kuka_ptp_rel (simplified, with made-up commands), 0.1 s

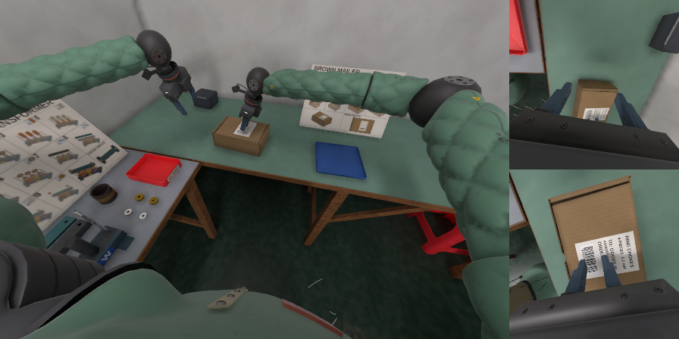R joints 92 13 -95 91 -87 67 -7, 772 211 109, 3 30 -95, 99 -12 0, 28. L joints 95 74 -87 119 83 -81 -51, 714 419 219, 34 -5 -94, 93 -11 34, 79. Torso joints 592. Base. Camera 141 23 549, 65 14 -75, 22 -98 0

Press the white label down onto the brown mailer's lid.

R: PTP_REL {A1 0.81, A2 1.44, A3 0.32, A4 1.24, A5 0.70, A6 1.20, A7 -0.20}
R: GRIP(67.6)
